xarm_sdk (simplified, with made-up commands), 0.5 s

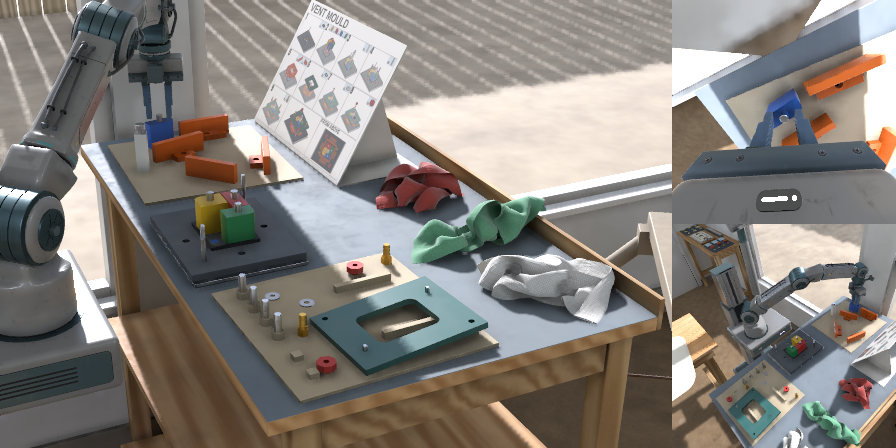R 440 543 930, 0 0 -100, 95 -32 0, 30. Base. Camera -124 -1539 1674, 38 82 -43, 91 -42 0
arm.set_servo_cartesian([440.3, 542.7, 929.6, -179.8, 0.0, 71.3])
arm.set_gripper_position(231)
base.move(0.0, 0.0, 0.0)

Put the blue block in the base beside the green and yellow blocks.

arm.set_servo_cartesian([440.3, 542.7, 923.3, -179.9, -0.1, 71.8])
arm.set_gripper_position(0)
base.move(-0.2, 0.0, 0.0)
